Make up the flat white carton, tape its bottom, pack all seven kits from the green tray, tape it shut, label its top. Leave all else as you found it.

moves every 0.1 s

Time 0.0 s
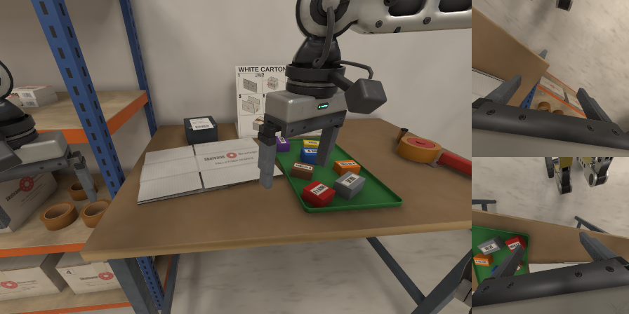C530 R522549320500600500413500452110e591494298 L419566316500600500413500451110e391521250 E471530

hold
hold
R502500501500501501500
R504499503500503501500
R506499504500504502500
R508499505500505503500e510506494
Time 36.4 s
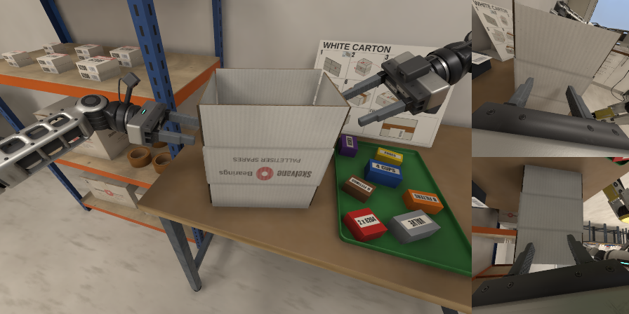C541 R557551345416554500517526405071e607539275 L477567348598520496496500400055e390562287 E510541

R503476493510491488500 L500492502500500503500
R503478494509491488506 L500492502500500502490
R501479495509490488500 L499492502500500502500
R500480495509490488507 L499492502501500503490
R500482496509490488500 L500492502501500503500
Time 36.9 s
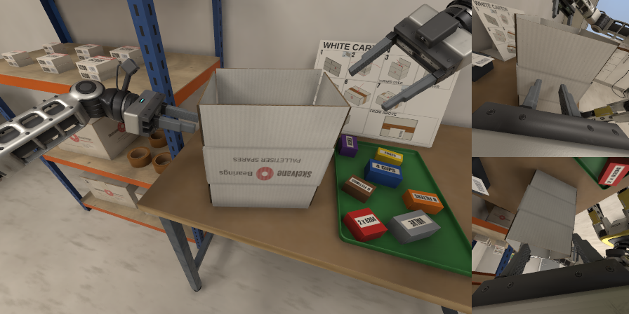C541 R559540342431572497540535415084e605528277 L476562349597525496496500400035e390559288 E510541

R499483497508489488507 L500492502500500502490
R497485498508489488500 L500492502500500502500
R495487499508488489507 L499492502500499502490
R494490500508488489500 L500492502500500503500
R493491501507488489507 L500492503500500503492
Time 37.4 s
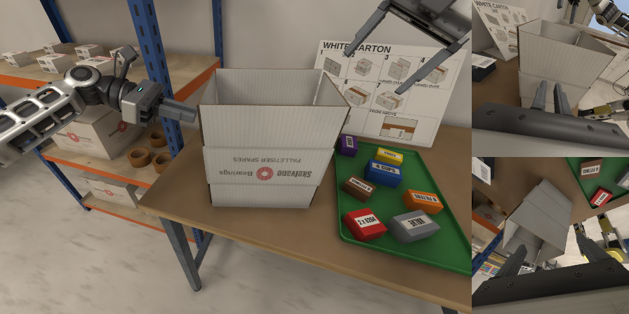C541 R557533342447585496562536430098e599519281 L476558350596529497496500400015e390557290 E510541

R491493502507487489500 L500492502500500502500
R490496503507487489505e485484506 L499492502500500502495
R488498504506487489500e484482504 L499492502500500503500
R487499506506487490500e482482505 L500492502500500503500
R486501507506487490500 L500492502500500502500e500492503
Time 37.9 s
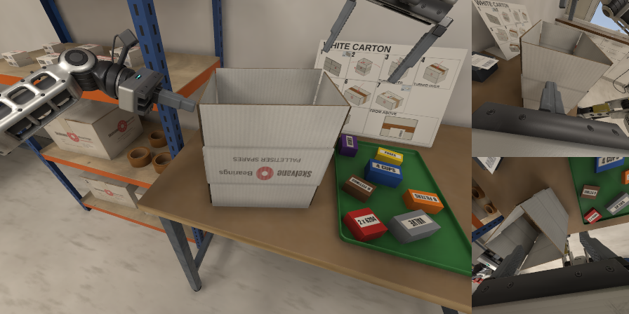C541 R550531344468595496585527455110e590510284 L476553352594534496496500400000e391554292 E510541

R485503507505486489500 L500492502500500502500
R483505508504486489500 L499492502500500503500
R482505509504486490500 L499492502
R482506509504486490500 L500492502501500502500
R482507509503486490500 L500492502501499503500
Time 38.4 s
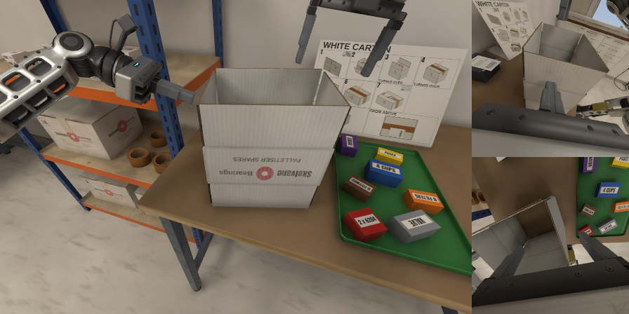C541 R542533348487599498597512479110e577506289 L476549353593538497496500400000e392550294 E510541

R482507509503486490500 L500492502500499503500
R484506508502487491500 L500494502500500502500
R489503505501492494500 L500496501
R495501503501497498500 L500498500
hold
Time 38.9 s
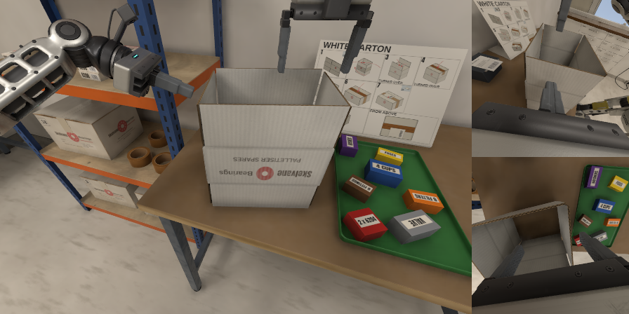C541 R535535352500600500600500497110e566505292 L476547353591541497497500400000e392548296 E510541

R500500500500500500500
hold
hold
R499520499501500500500e515506502 L511500499500500501500e504495503
R496536498 L520500498499500502500
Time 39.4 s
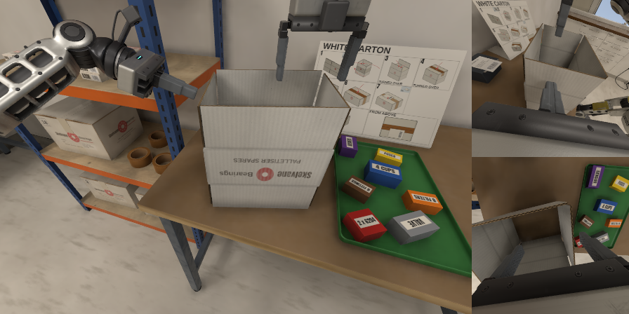C541 R535542351501600500600499497110e568508292 L479548353591541497497500400000e393549296 E510541

R493529499 L522500498500500502500
R489511500 L516501499500500502500
R486501500 L513499499
R488501500 L513500499500500501500
R492500500 L509500500
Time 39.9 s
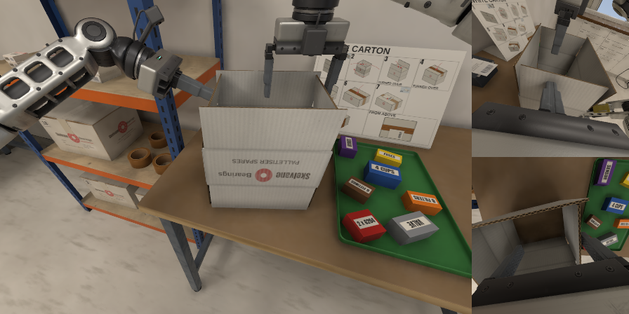C541 R529548351501600500600499497110e568511293 L487548352590544497497500400000e397548300 E510541

R496500500
hold
hold
R488503500 L518509499500500504500
R478508500 L533519498500500507500
R474514500 L533531498500500508500
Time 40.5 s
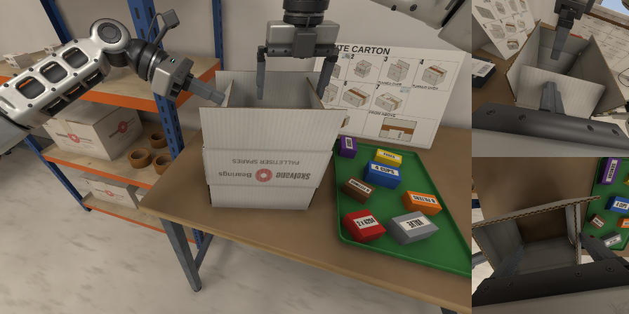C541 R525549352501600500600499497110e565512294 L493551352587549497497500400000e401548303 E510541

R475519501 L522535499500500507500
R479524501 L503524500
R484527500 L488510501
R490528500 L485504501500500501500
R494524500 L491503500
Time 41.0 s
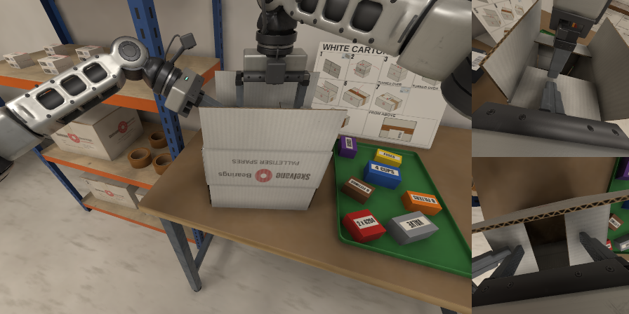C541 R516561352501600500600499497110e560517297 L495560352584554497497500400000e402550303 E510541

R497515500 L496503500
hold
hold
hold
hold
R497504501500502501500 L492482495506502500500
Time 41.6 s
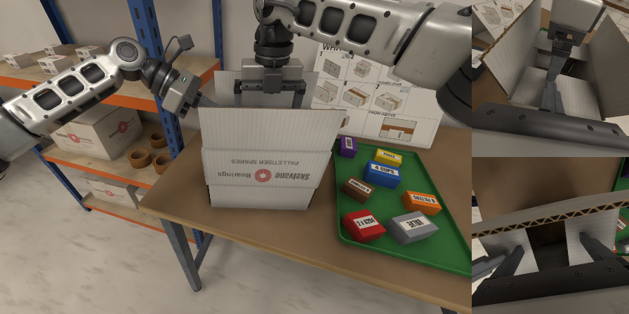C541 R515564352501600501600499497110e561519297 L494561352584555497497500400000e401550303 E510541

R496503501500503501500 L487464488512504500500
R497503500 L492456479516504500500
L502459472516503500500e485482491
L509465467517503501500
L512472464517503501500
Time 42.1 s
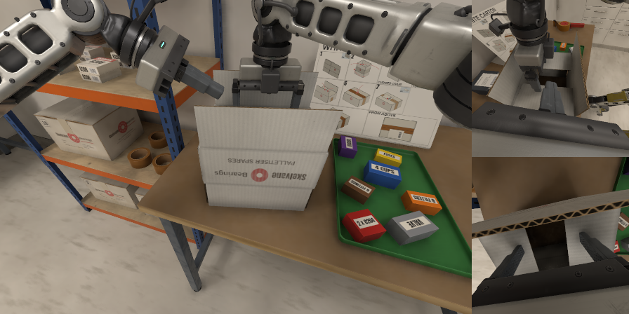C541 R514564352500600501600500495110e560519297 L492540340583555508490528404000e394542298 E510541

L516480459517502501500
L518490457517502501500
L517509465515502502500
L513525478511502502500
L509527497507501501500
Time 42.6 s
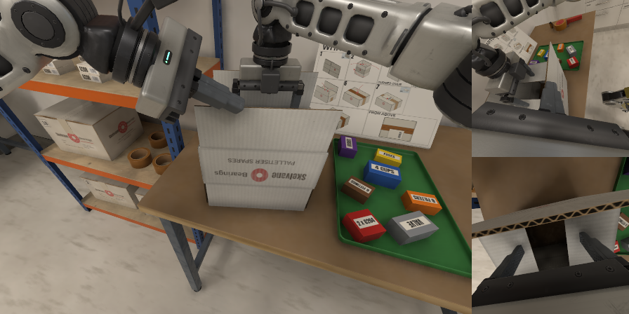C541 R514564352500600501600500495110e560519297 L501540321582553521486553417000e391540296 E510541

L507521515504501500500
L505516530502501500500
L503514539
R500503500499501500500 L502521540
L501527535
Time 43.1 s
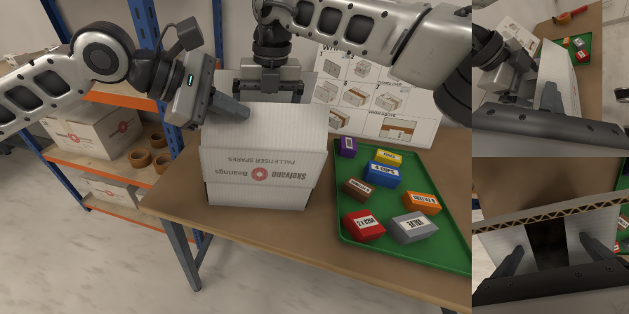C541 R514564353500600501600500494109e560519297 L503549335583552521485557419000e395546299 E510541

L500529525
R500500499500500500500 L499529515e502508499
R501482499505500500500 L499518509
R504463501510500499464 L499508505
R508455507514500499500
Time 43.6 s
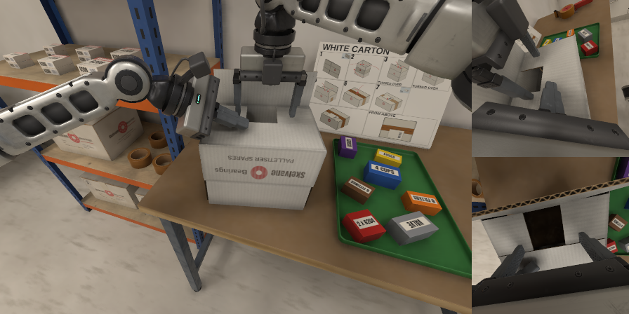C541 R515556353501600509600500494092e563514295 L504559342583552522485557419000e396550299 E510541

R510456512516500499460
R512461517517500499464
R513467521517500499462
R513478530517500499500
R511490538517500499486
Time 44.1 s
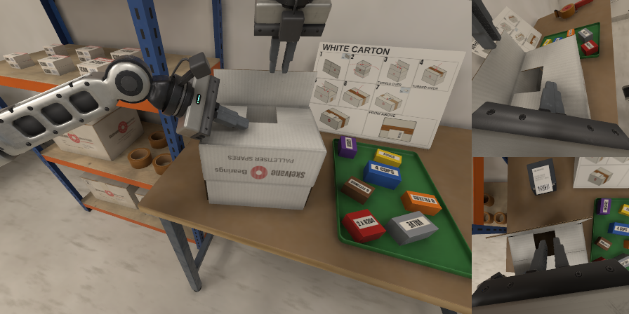C541 R521537363502592539600500494014e568505291 L504559342583552522486557419000e396550299 E510541

R510503538516500499500
R507514530513500499500
R504521510509500500500
R500522488505500500500
R499516472501500500500
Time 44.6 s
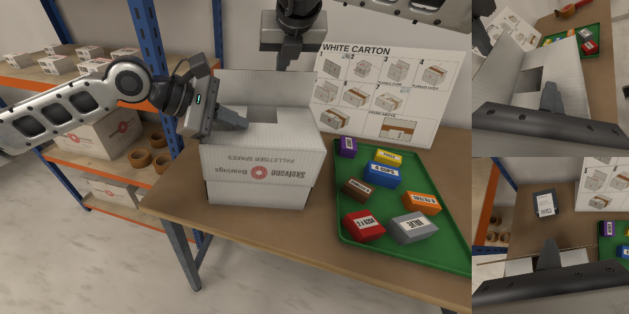C541 R524543372503581558600500494000e574509291 L504559342583552522486557419000e396550299 E510541

R498515463497500500500
R498519462493500500500
R498522466489500500500
R498524473485500501500 L499504503500499501500
R498527480482500501500
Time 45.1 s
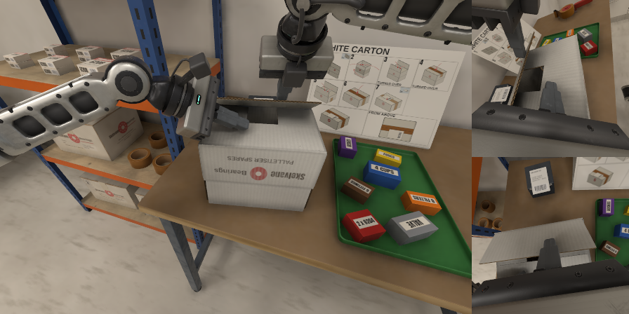C541 R523552355503588547600500494000e581510289 L504559341583552522486557419000e396550299 E510541

R499529487482500501500
R499525494483500501500 L499501501
R500502502489500500500 L497490498
R501478509 L495477494499500500519
R502465507 L490471493496500497500
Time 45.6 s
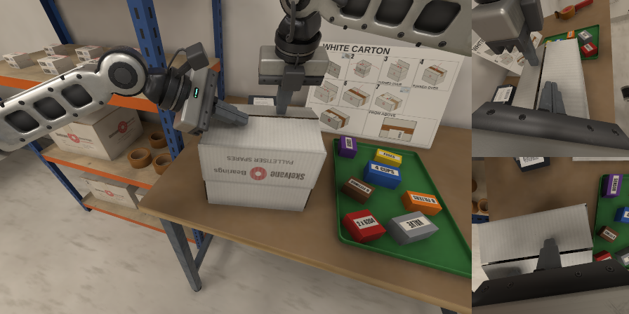C541 R523557352502596527600500494000e576512292 L503556341582552522486557419000e395548299 E510541

R503464501 L486470495493500494535
R505464494 L482467499490499490500
R506467491 L481469500488500489500
R504479494 L487481501492500492500
R501493498
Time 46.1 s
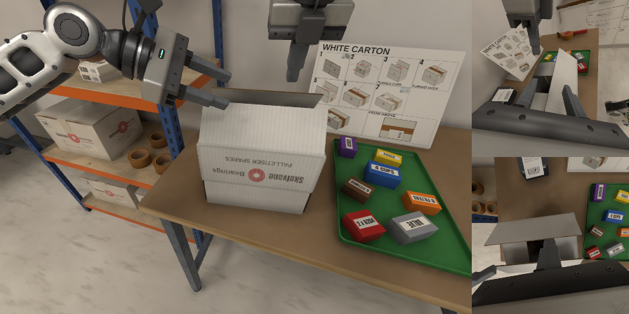C541 R526538351502596527600500493000e575505289 L495539339590542515494545411050e390546295 E510541

hold
hold
hold
hold
E492500
E469500
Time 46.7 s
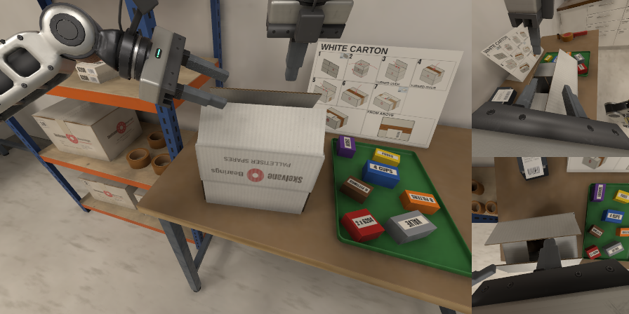C541 R525538351502596527600500494000e575505289 L494539339590541516495545411050e390546294 E509541

E437500
E404500
E382500
E373499
E382499
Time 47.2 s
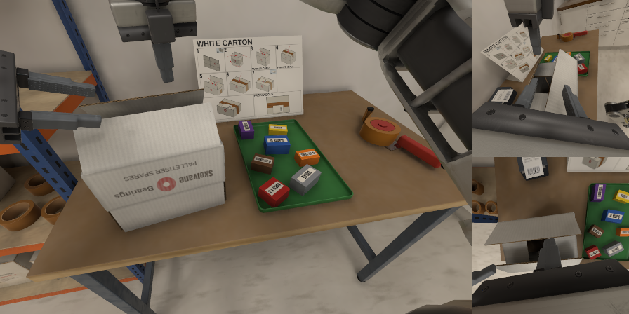C541 R457538347487596523588500548000e533505321 L437539321568541561543545421050e373546227 E477541

E405500
E441500
hold
hold
hold
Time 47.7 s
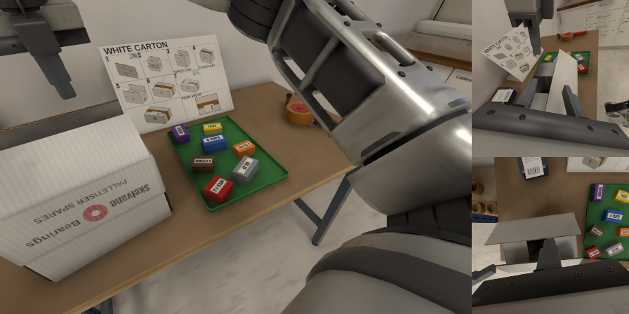C541 R428538332482596519572500569000e508505327 L416539302550541576562545435050e379546195 E462541

hold
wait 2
R510501517496507501500
R520502533493514502500
R526504540492517502500
R526504538493517502500
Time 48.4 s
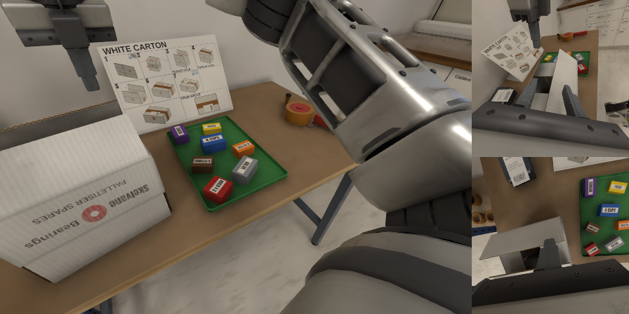C541 R434539341482597515581506559000e514507331 L416539302549542576562545436050e379546194 E462541

R527504536493517502500 L500500499
R529504535493517503510
R530505534493516503508
R530505533493516503500
R531506531493517503504
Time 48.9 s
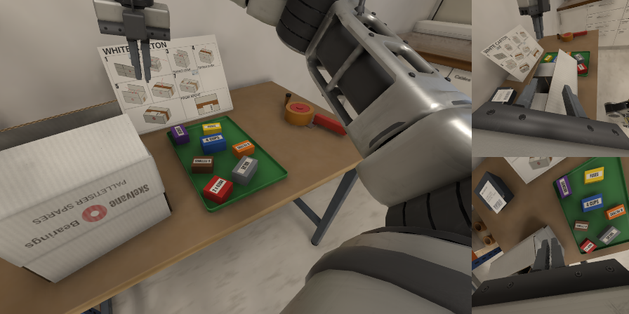C541 R451542362480598507595517526006e526511337 L416539301549541576562545436050e379546194 E462541

R532506529493517503508
R532506528493517503500
R532506527493517503503e523504503
R533507526493517503500
R534507525494517504504
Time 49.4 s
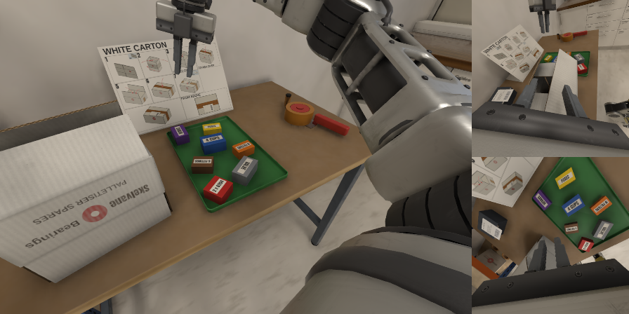C541 R469545377476597501597524492017e539515339 L416540302549541576562545436050e379546194 E462541

R533508524494517504500
R534508523494517504504
R534508521494517503500
R534509520495517503504
R534509519495517504500
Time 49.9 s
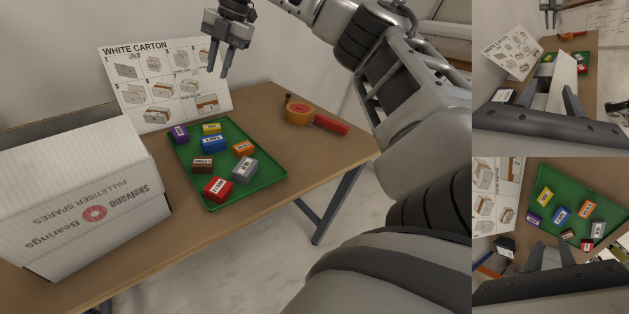C541 R487550389469595499587528459029e551520340 L416540301549541576562545436050e379546194 E462541

R535509518495517504504
R534510516494517504500
R534510515494517503504
R534510515495517503500
R534510514496517503504
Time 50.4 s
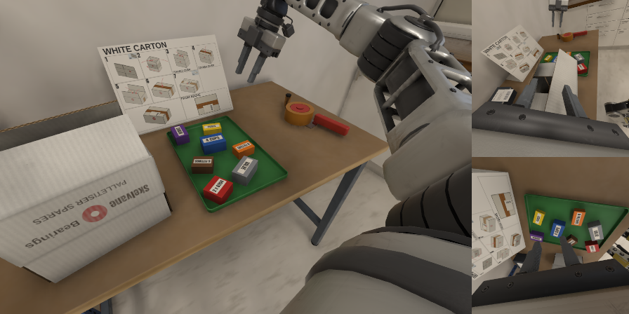C541 R504554397462593501569528433037e562524338 L416540301549541576562545436050e379546194 E462541

R534511513496518503500
R533511512495518504504
R533511511495517504500
R533511511496517503504
R533512510496518503500
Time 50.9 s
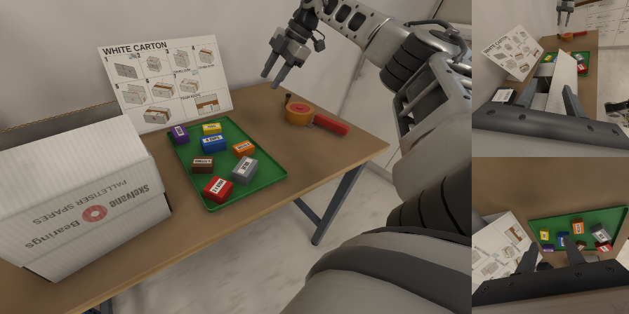C541 R525561405457590507538525411049e572528335 L416540302549541576562545436050e379546194 E462541

R532512509496518503504
R532513508496518503500
R532513508496518503503
R532513508496518502500
R531513507496517502500
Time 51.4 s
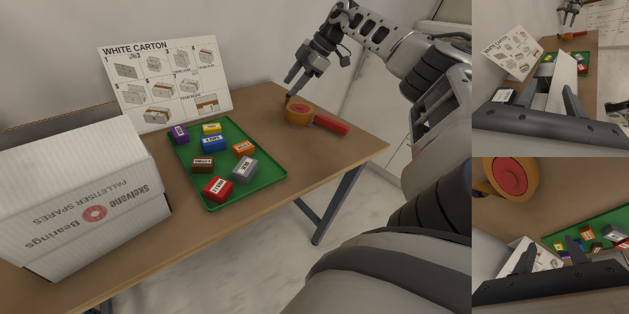C541 R542568409456588515504519402056e579531331 L416540302549541576562545436050e379546194 E462541

R531513506497517503500
R530513505497518503500
R530514504497518502500
R530514504497518502500
R530514504497518503500
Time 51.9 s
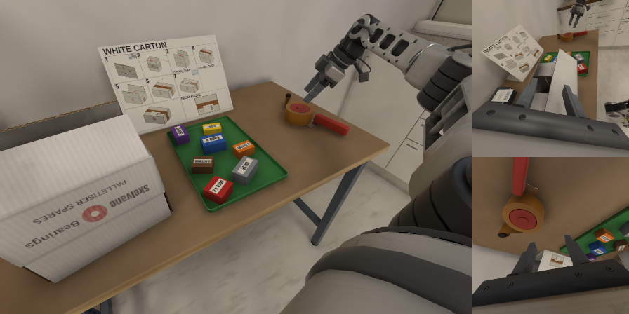C541 R559575412458587525470512405056e585533326 L416540302549541576562545436050e379546194 E462541

R530515503497518503500
R529515502497518503500
R529515502497518503500
R529515501497518503500
R528516500497518502500
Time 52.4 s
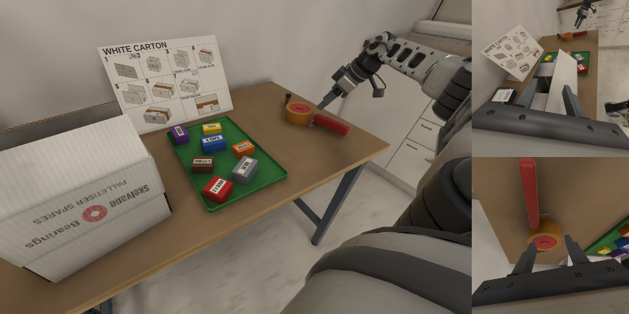C541 R575584413463587533440505420056e590535323 L416540302549541576562545436050e379546194 E462541

R527516499497517502500
R525514499498515502500
R516509500499510502500
R507504500499505501500
R502501500
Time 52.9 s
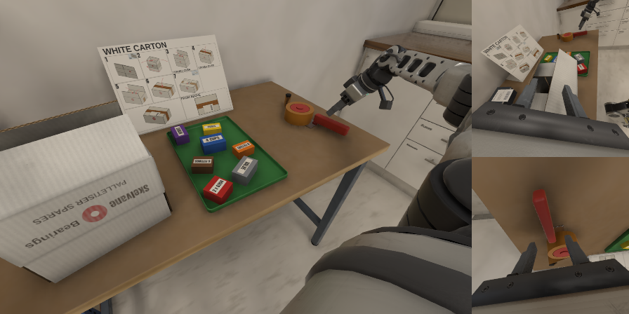C541 R585589413468587538423499436056e592536321 L416540302549542576562545436050e379546194 E462541

hold
hold
R499500500
R499502500
R497514503
R495528506501500500500
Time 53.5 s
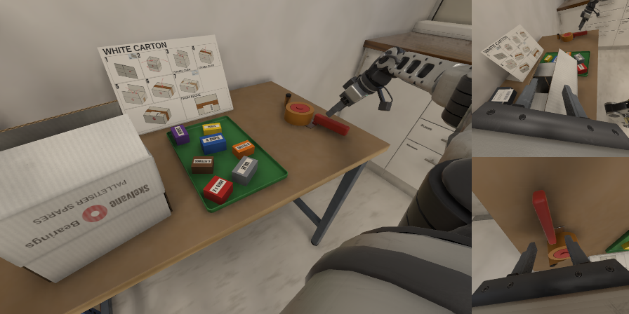C541 R585592413468587538423499436056e591536321 L416540302549541577562545436050e379546194 E462541

R493534508
R493533509
R494525508
R495516506
R497508503
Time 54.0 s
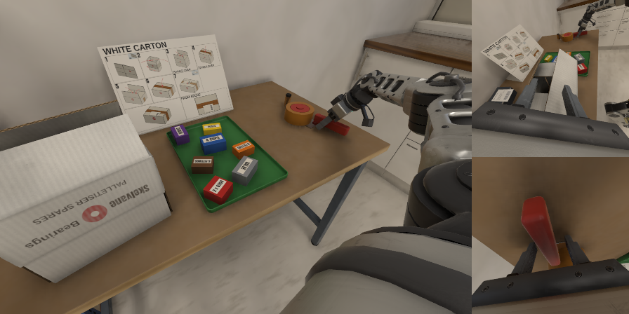C541 R582607417468586539423500436056e584542327 L416540301549542576562545436050e379546194 E462541

hold
hold
R500499500500500499472
hold
hold
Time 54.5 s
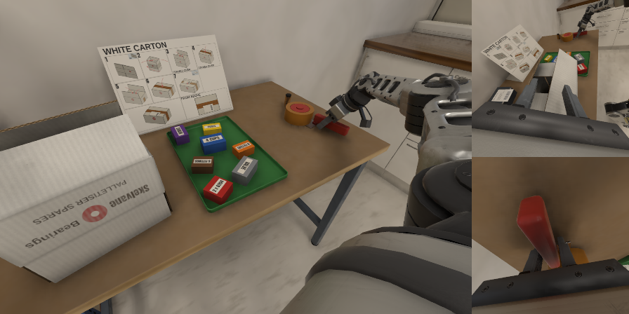C541 R581607417469587539423501436028e583542328 L416540302549541576562545436050e379546194 E462541

hold
R500500500500500501472
hold
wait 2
R500500500500500500500
R500499500
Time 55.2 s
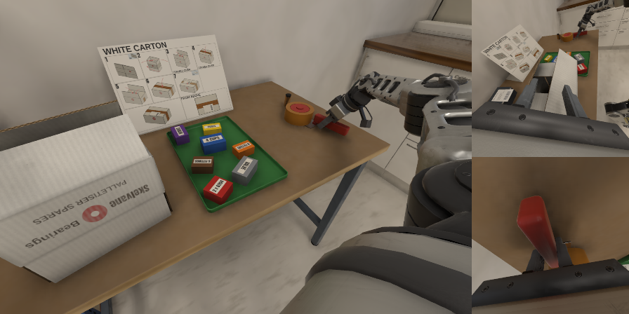C541 R581607417468587539423500436022e583543328 L416540302549541576562545436050e379546194 E462541

R500496500
R500482500
R500467500
R500458500
R500459500
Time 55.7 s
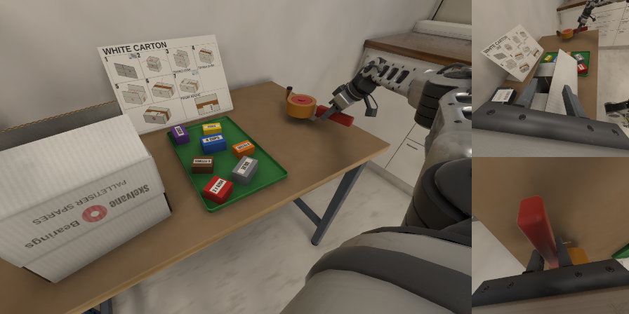C541 R581596417469587538423501436022e586538326 L416540302549542576562545436050e379546194 E462541

R500474500
R499490500
hold
hold
L500483500
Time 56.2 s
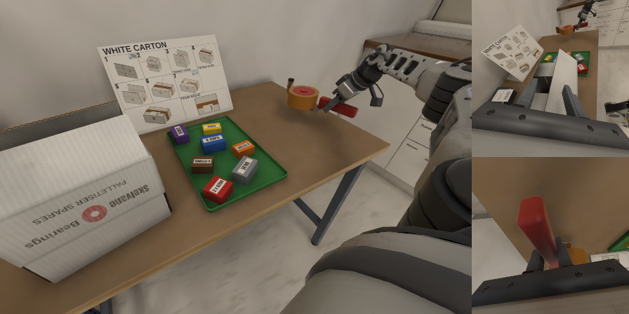C541 R581590417469587538423501436022e587536325 L416539301549542576562544436050e379546194 E462541

L500466500
L500459499
L500463499
R500498500 L500477500
L500492500
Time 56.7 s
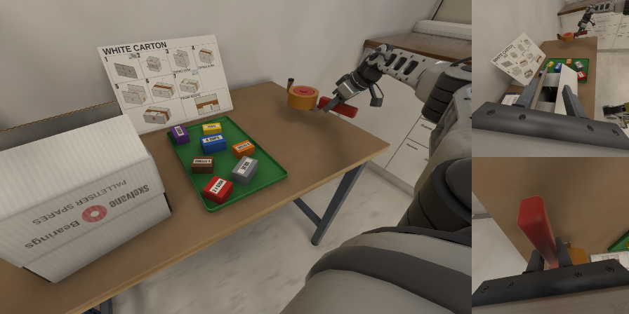C541 R581590417469587538423501436022e587536325 L416522302549542576562545436050e378539200 E462541

hold
hold
B496500500
B485500500
B469500500
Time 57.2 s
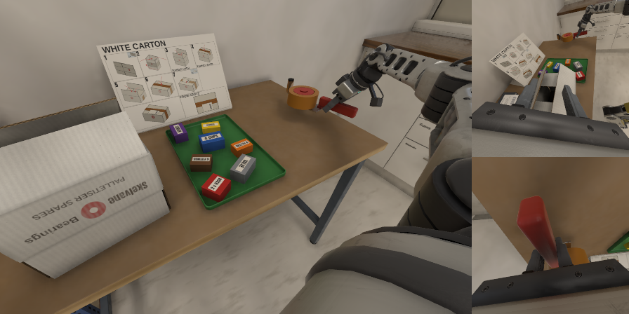C541 R581590417469587538423501436022e586536326 L416522302549542576562544435050e377539201 E462541

B456500500
B447500500
B445500500
B448500500
B457500500
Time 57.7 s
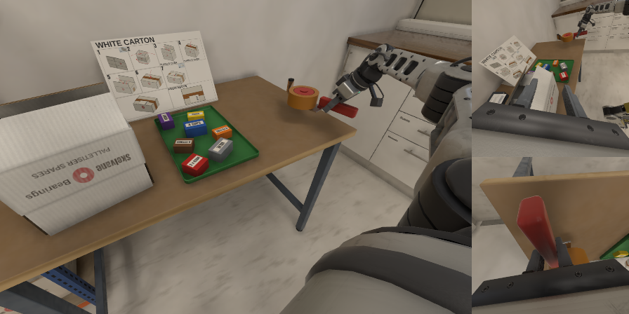C541 R581590417469587538423501436022e585536327 L416522302549541577562545436050e376539202 E462541

R499499501501500502500 B469500500
B485500500
B497500498
B502500492
B502500484
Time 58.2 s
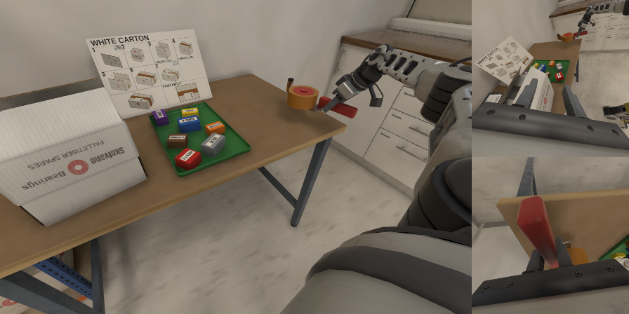C541 R581590417468587538423500436022e586536325 L416522302549542576562545436050e378539199 E462541

B500500476
R502498499 B499500469
B499500463
L501500500 B500500456
B500500450
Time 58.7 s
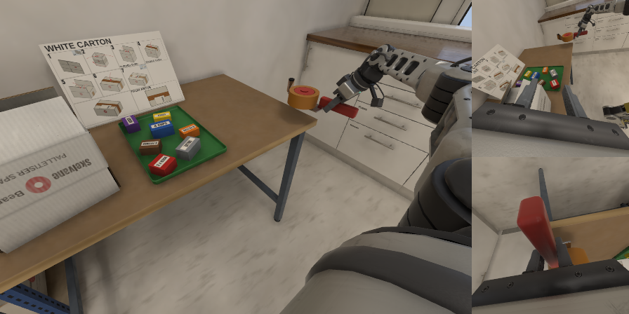C541 R582590417468587538423500436022e585536327 L416522302549542576562545436050e378539198 E462541

R501499499501501501500 B500500444
B500500438
B500500433
L500500500 B500500429
B500500426
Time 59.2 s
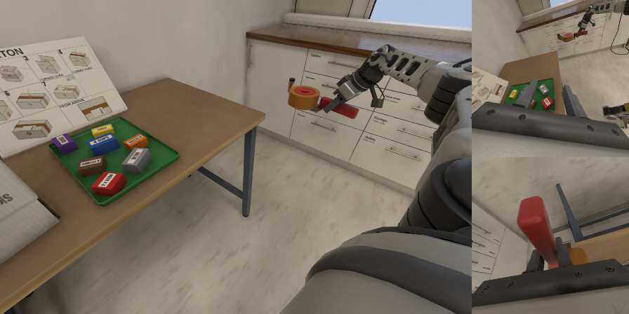C541 R582590417469587539422500437022e585536327 L416522302549542576562545436050e379539197 E462541

B500500423
R500498500 B500500420
B500500418
B500500417
B500500416
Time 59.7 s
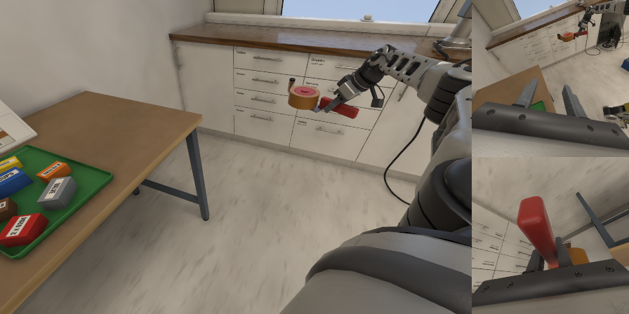C541 R582590417469587539422500437022e584536327 L416522302549542576562545436050e379539197 E462541

B500500416
B500500417
B500500420
B500500422
B500500424
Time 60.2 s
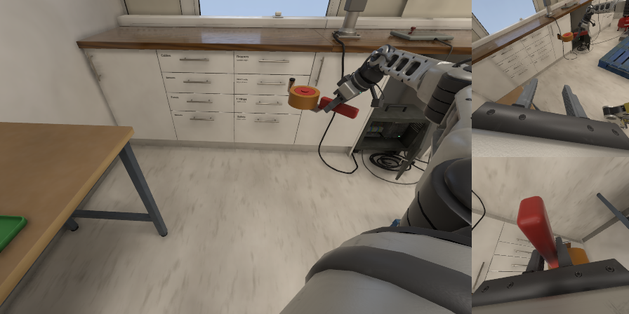C541 R582590417469587539422500437022e585536327 L416522302549542576562545436050e379539197 E462541

B500500428
B500500432
B500500437
B500500442
B500500448
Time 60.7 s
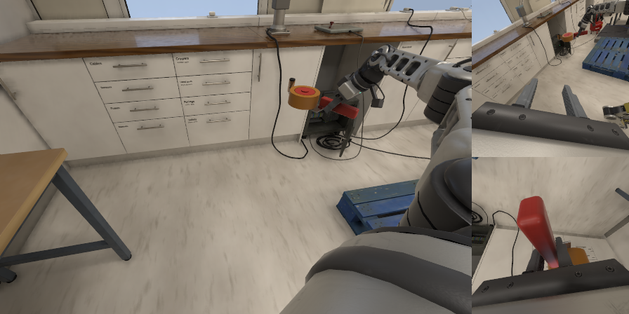C541 R582590417469587539422500437022e588536324 L416522302549542576562545436050e378539201 E462541

R499498500 B500500454
B500500461
B500500467
R499498500 L499500499 B500500474
R499498500 B500500482
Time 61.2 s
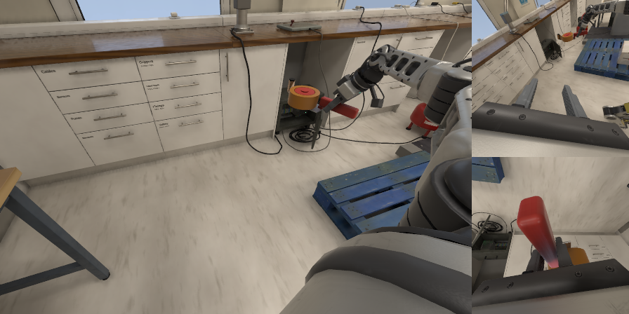C541 R582590417469587539422500437022e587536325 L416522302549542576562545436050e378539200 E462541

R497498501501499501500 B500500490
L499500499 B499500496
R499498500 B494500497
B485500494
B475500489
